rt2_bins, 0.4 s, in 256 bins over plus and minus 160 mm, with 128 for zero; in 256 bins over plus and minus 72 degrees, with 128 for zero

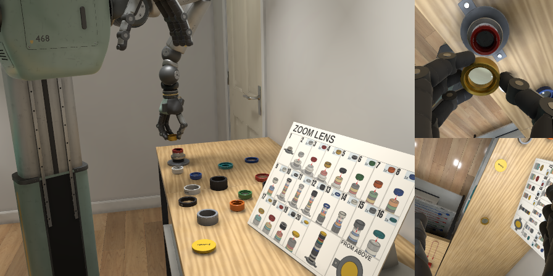R 514 45 1348, 0 0 -100, 0 100 0, 126, tips 0 -75 145, 23 74 147, 0 74 147, -23 74 147. L -57 467 975, 0 0 -100, 93 38 0, 37, tips 0 24 144, 23 -18 146, 0 -30 147, -23 -19 145. Base. Camera 1298 -455 1363, -76 61 -24, 64 77 -5

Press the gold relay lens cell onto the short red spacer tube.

0 128 128 128 128 128 128 0 128 128 128 128 128 128 128 128 128 128 128 128 127 132 125 127 130 128 211 128 128 128 128 128 128 128 128 128 128 128 128 128 128 128
